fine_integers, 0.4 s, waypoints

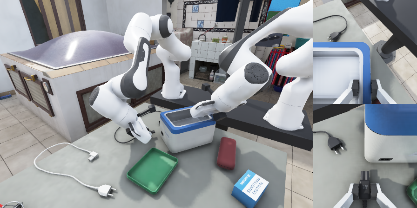R 635 -174 35, -54 40 -74, 59 81 1, 19. L 485 36 119, -35 -49 -80, -81 59 0, 20. Camera 1096 179 475, -74 -49 -46, -55 84 -1
63545,-17365,3470,-7445,-23117,-2969,1942,48474,3625,11852,11558,-22637,3857,1996

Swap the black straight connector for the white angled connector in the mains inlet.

62133,-19513,1949,-7462,-23124,-2906,40,48405,3632,11851,11536,-22645,3862,40
